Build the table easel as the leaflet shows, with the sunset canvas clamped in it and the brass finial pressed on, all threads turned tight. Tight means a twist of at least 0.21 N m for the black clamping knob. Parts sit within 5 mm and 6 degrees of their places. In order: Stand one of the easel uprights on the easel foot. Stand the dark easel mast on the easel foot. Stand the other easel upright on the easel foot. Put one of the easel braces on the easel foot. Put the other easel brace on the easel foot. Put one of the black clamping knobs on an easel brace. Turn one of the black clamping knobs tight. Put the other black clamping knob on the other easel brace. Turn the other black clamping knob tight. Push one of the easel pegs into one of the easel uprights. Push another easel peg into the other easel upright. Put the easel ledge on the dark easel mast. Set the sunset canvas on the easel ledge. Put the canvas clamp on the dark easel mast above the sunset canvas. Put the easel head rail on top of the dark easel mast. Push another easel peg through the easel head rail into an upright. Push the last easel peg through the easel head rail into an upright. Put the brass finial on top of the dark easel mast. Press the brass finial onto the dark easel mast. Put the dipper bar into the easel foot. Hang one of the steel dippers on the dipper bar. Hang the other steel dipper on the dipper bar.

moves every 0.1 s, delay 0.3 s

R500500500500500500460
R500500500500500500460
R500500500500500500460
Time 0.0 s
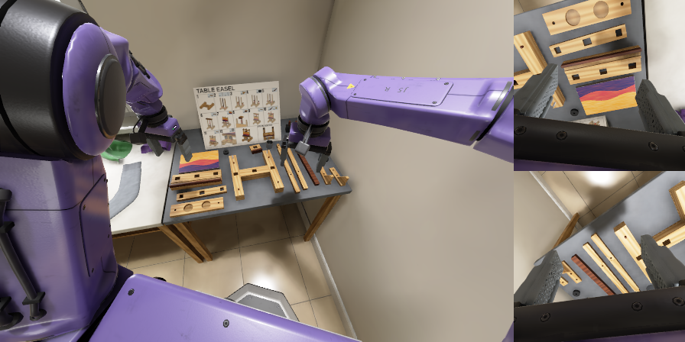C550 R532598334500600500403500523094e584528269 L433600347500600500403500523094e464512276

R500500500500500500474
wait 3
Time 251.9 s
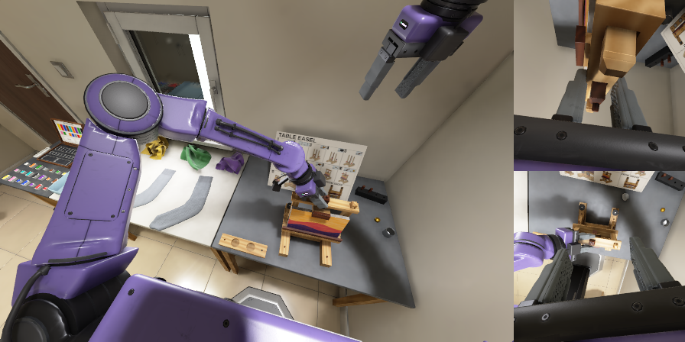C550 R565544336498598517599500511070e601536265 L554623319562577486523500597031e448539311

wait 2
R510509509501498496460
R520519518502496492460
R533532528503493487473
R542540534503490484500
R548545536502488481500
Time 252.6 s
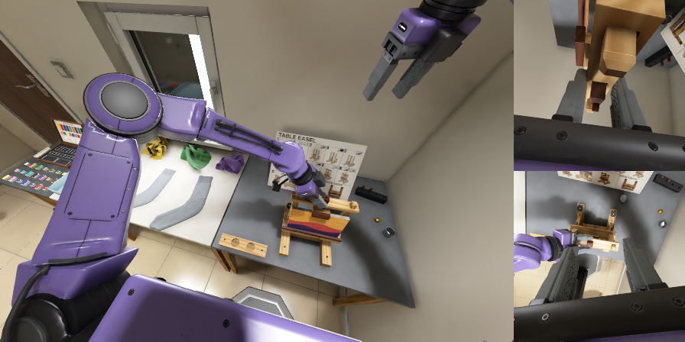C550 R568547338502598519599495513030e602537266 L554623319562577486523499597031e449539311

R550546535501487480500
R550548532500485478500
R551549530499483478500
R551550527498482477500
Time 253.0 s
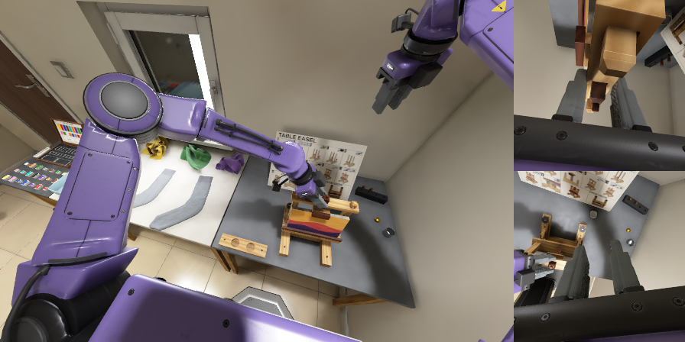C550 R586565352523594523591470528028e604543268 L554623319562577486522499597031e448539311

R550551525496480476500
R549553522494478476500e512528501
R547555520492477475500
R545557517490475475500
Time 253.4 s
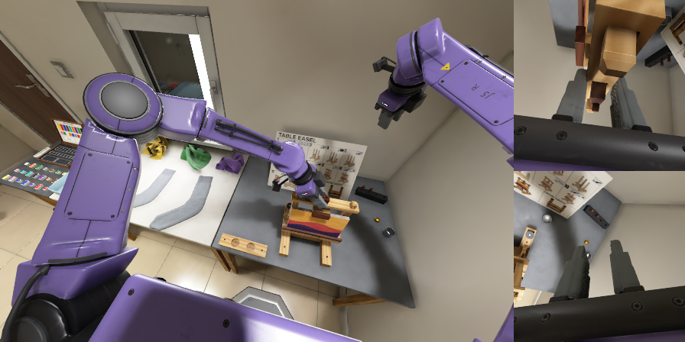C550 R603581361542587527573450546028e608551269 L554623319562577486523499597031e448539311

R542559514489473475500
R538562511487471475500
R534564507485470476500
R529567503483469476500
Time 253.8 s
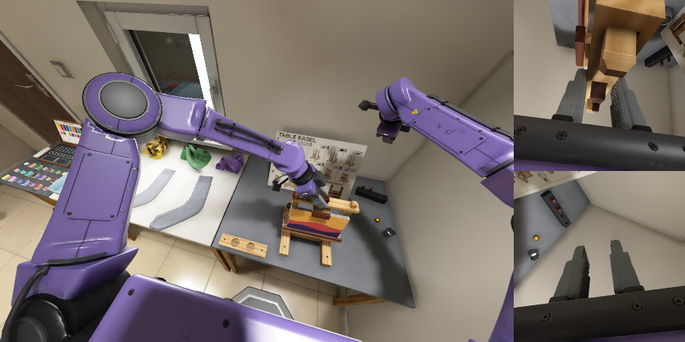C550 R620601368558575533537440571028e612561269 L554623319562577486522499597031e448539311

R525568499482468478500e511527492
R518570494481467479500e512529489
R514571490480467481500
R509572485480467482500
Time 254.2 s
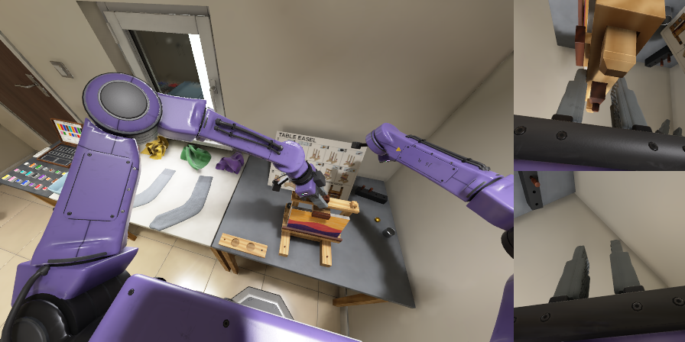C550 R631626369564564543488453588028e616571267 L554623319562577486523499597031e448539311

R505569482480468484500
R503564481482472487500
R503555485485477491500
R506540495491486495500
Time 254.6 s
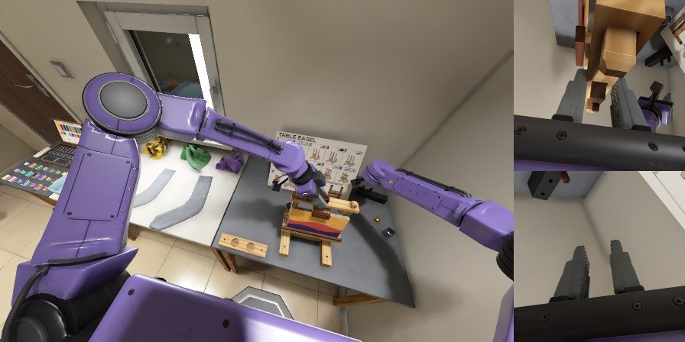C550 R635652365559561553444484581028e619579263 L554623319562577486523499597031e448539311

R508526504496493498500
R506513507
hold
hold
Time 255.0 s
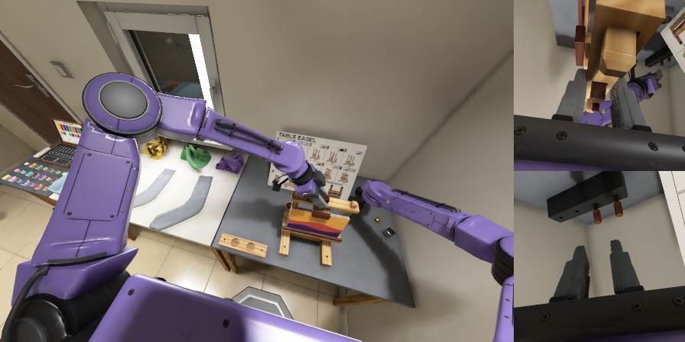C550 R637668362553564556427500568028e618585263 L554623319562577486522499597031e448539311

hold
R506507505
R512515512
R516522517
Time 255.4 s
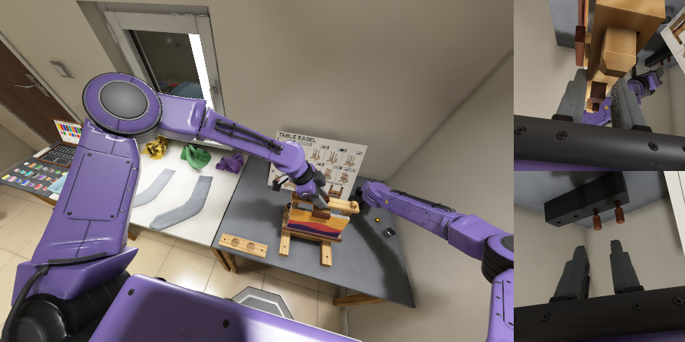C550 R638670363552564556427500568028e618586264 L554623319562577486523499597031e448539311

R516522519
R514519516499500499500
R511515512
R507508507
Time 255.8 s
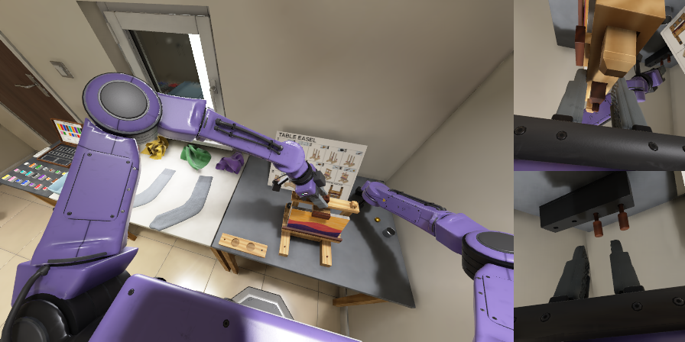C550 R643676368552564556427500568028e612592269 L554623319562577486522499597031e448539311

R503504503
hold
hold
hold
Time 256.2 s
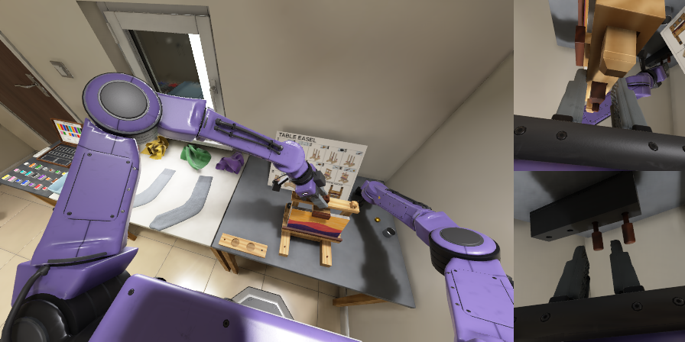C550 R646680371553564556427501568028e606598272 L554623319562577486523499597031e448539311

R500500500500500500472 L500505500
R500498500 L500509500
R501486501e509492495 L500512499
R501473501 L500515499
R501461495497500496500 L500516499
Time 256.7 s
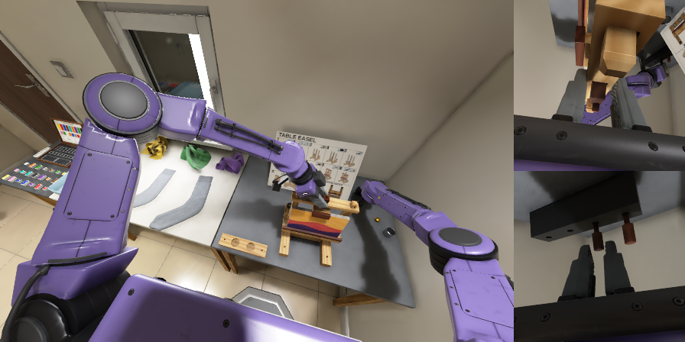C550 R646680371553564556427501568010e606597273 L554623319563577486522499597031e448539311

R499458486493498489500
R498469469487496478500
R496483453483494468500
R493494441483491462500e511479490
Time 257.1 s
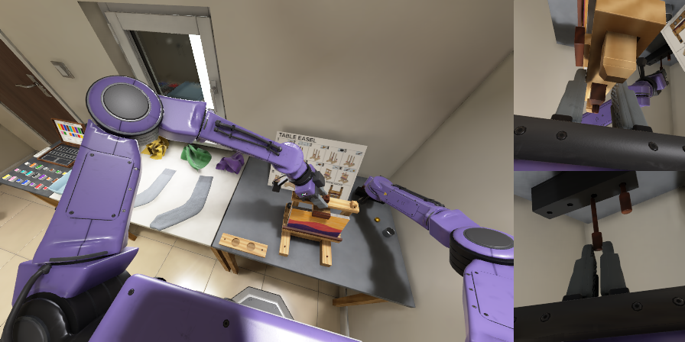C550 R646667369556563554426507567010e613588269 L554624319564576486522499597032e448541312

R489499437486487461500
R480508439489481466500
R472518442491476473500
R463527447492472481500e503500496
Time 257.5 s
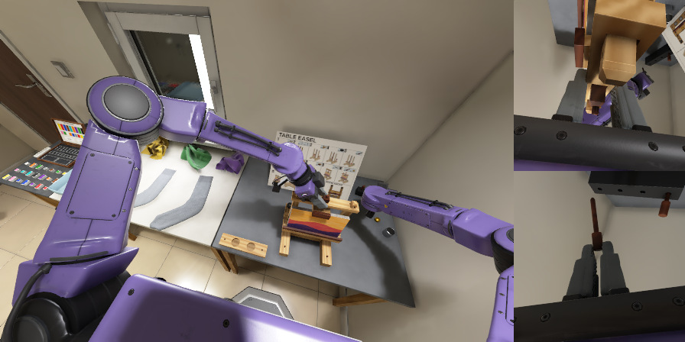C550 R643662350573544551432551553010e619578265 L554624319564576486522499597031e448541312

R457531451492470487500e502507497
R452532453492470492500
R448530454493470495500
R444524455495470497500e495510506
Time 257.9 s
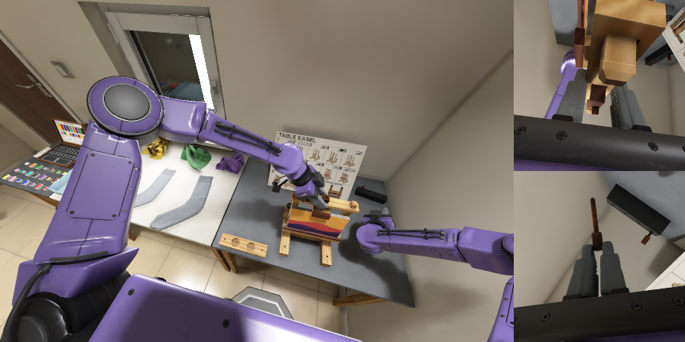C550 R630670329563531571437573525010e620577263 L554624319564576486522499597031e448541312

R441518456497470498500e494514506
R438511456500471499500e495517504
R436503458502471499500e495518503
R434494459506470500500e498518499
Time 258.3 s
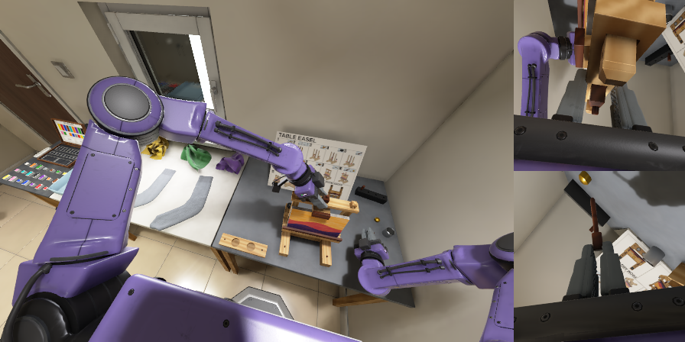C550 R610678312535533588437578495010e618581265 L554624319564576486522499597031e448541312

R433486461509470500500e501519494
R433479463513470500500e506518488
R434472464517469500500
R435466467521468499500
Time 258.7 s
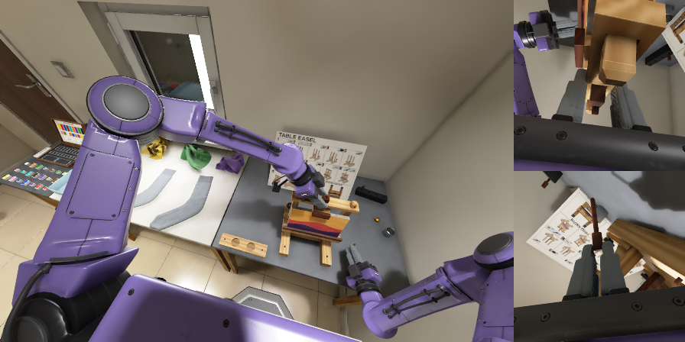C550 R585676296500528596443579477010e618587265 L554624319564576486522499597031e448541312

R435460471525469499500
R438454484526474499500
R443449499526480499500
R451446517524487500500e494493512
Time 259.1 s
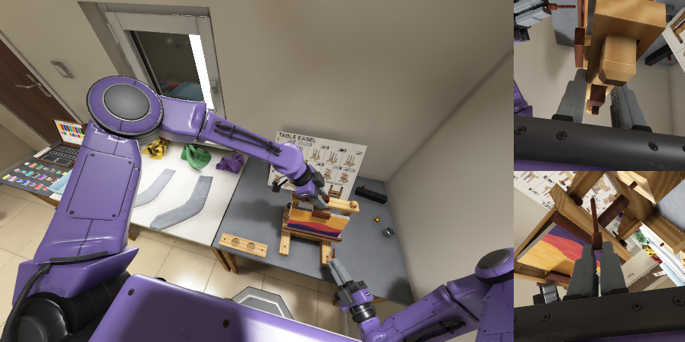C550 R561664283464505593453585477010e620593259 L554624319564576486522499597031e448541312

R458445530520494502500e491489518
R464444537516498503500e489485520
R468445537513501504500e490484518
R473449532510501503500
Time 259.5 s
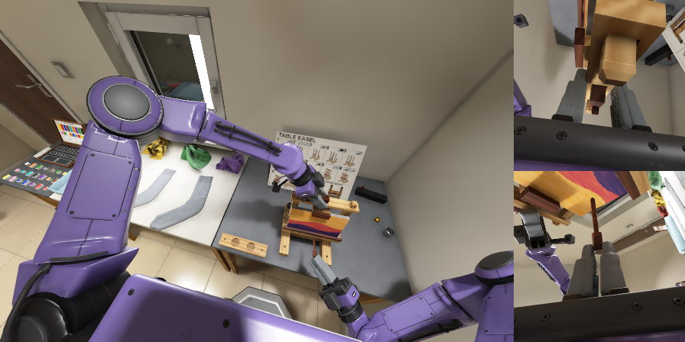C550 R541644286447478582456590496010e619591262 L554624319564576486522499597031e448541312

R477456527507501503500
R485468523505501502500
R491480519
R498491513501500501500
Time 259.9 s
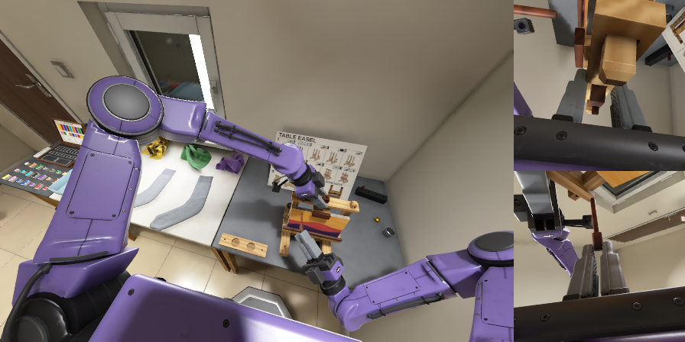C550 R530625298449464578452587509010e616585268 L554624319564576486522499597031e448541312

hold
hold
hold
hold
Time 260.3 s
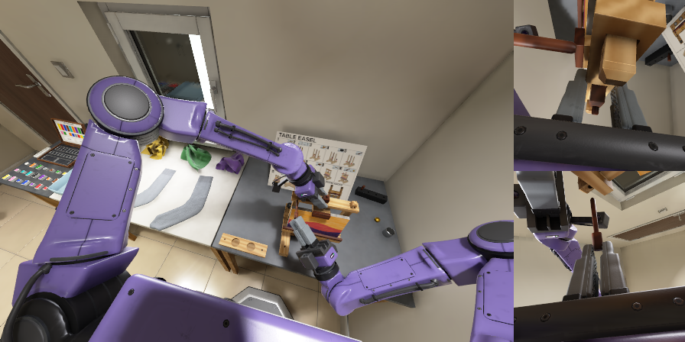C550 R528620302450461577451586511010e614582270 L554624319564576486522499597031e448541312

R501501503
hold
hold
hold
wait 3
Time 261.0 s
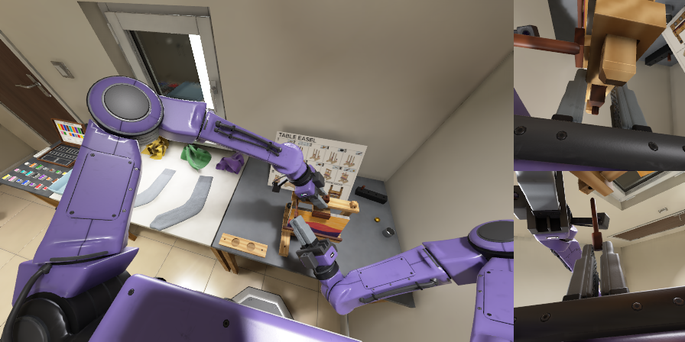C550 R528620303450461577451586511010e614582270 L554624319564576486522499597031e448541312

R502502503
hold
R502502503
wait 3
R502502504501501500500
R502502506501502500500
R503502508501502499500
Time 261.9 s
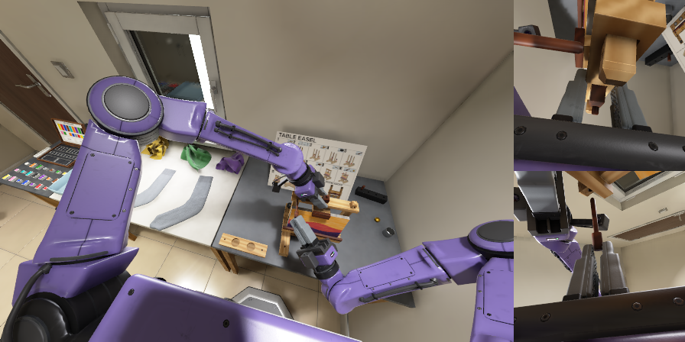C550 R528620303450462577451586511010e614582270 L554624319564576486522499597031e448541312

R503502508
R503501508
R503501508
R503501509
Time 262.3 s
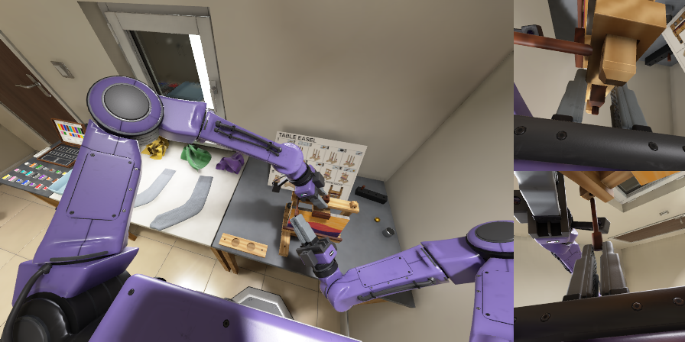C550 R529620305451461578452587514010e614582270 L554624319564576486522499597031e448541312

R503501509
R503501510
R503501510
R503501510
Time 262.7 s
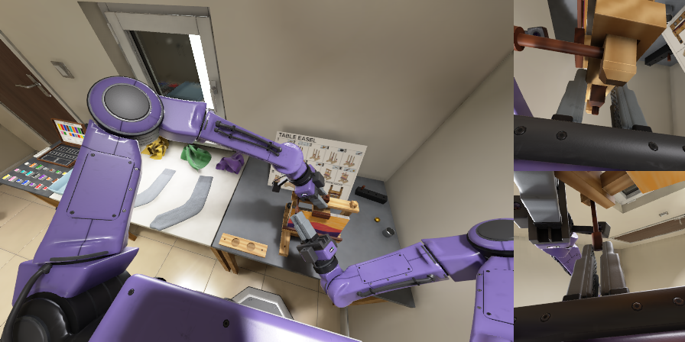C550 R529620307451461578452587513010e614581270 L554624320564576486523499597031e448541312

R503501511
R503500512
R503500513
R504500513
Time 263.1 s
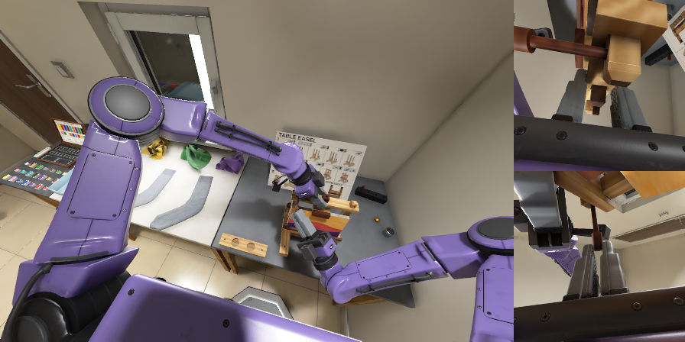C550 R529621309450461577452587513010e613580271 L554624320564576486523498597031e448541313

R504501513
R504501513
R504500513
R501501502500500500500 L501501502500500500500
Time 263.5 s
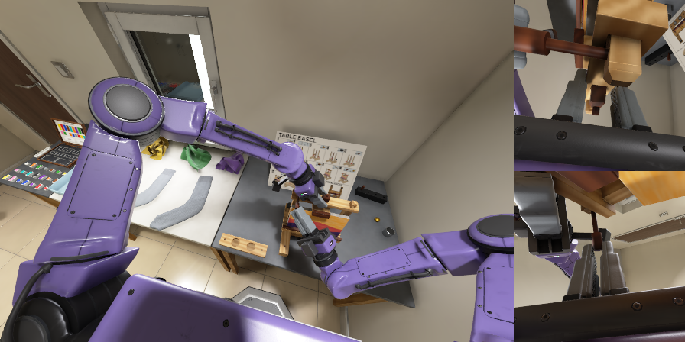C550 R530621311450461577452587513010e613579272 L554624320564576486523498597031e448541313

R501501501499501500500
L501501503
hold
R500501500500500500500
